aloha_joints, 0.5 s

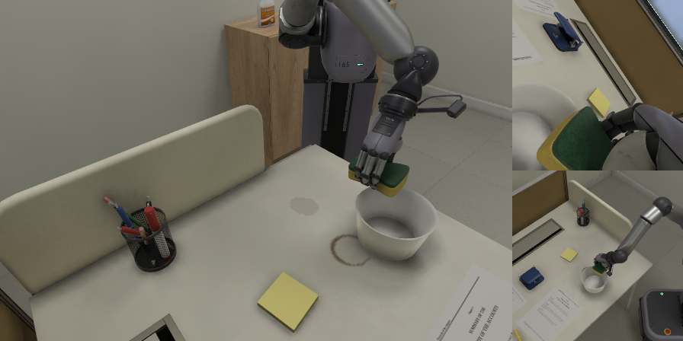R joints 133 -4 37 87 106 58 -72, 562 4 884, 0 0 -100, 82 -58 0, 41, tips 13 7 104, 17 61 106, 4 60 106, -11 57 103. Torso joints 663. Camera 1034 -151 1262, -78 -13 -61, -12 99 -5
[2.317, -0.062, 0.638, 1.511, 1.846, 1.020, -1.264, 0.50, 0.013, 0.007, 0.104, 0.017, 0.061, 0.106, 0.004, 0.060, 0.106, -0.011, 0.057, 0.103, 0.663]

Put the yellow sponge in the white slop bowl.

[2.159, -0.173, 0.664, 1.210, 1.877, 1.087, -1.365, 0.29, 0.013, 0.020, 0.103, 0.017, 0.056, 0.105, 0.004, 0.058, 0.105, -0.011, 0.054, 0.102, 0.663]
